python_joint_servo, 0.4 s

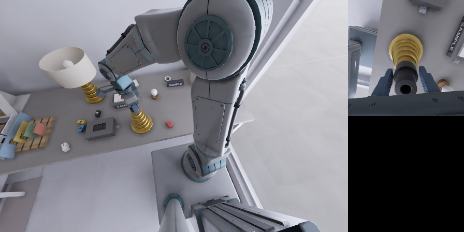R joints -9 9 34 117 -7 55 116, 361 257 188, 0 -1 -100, 93 36 0, 51. Torso joints 481. Base. Head -12 59. Camera -10 135 657, 51 -11 -85, -21 -98 0
arm.servo_j([-0.163, 0.161, 0.596, 2.049, -0.115, 0.966, 2.022])
arm.gripper.move(0.051)
torso.move(0.481)
base.move(0.000, 0.000, 0.000)
head.move(-0.216, 1.024)

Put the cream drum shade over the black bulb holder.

arm.servo_j([-0.159, 0.140, 0.597, 2.029, -0.099, 1.002, 2.014])
arm.gripper.move(0.056)
head.move(-0.218, 1.021)
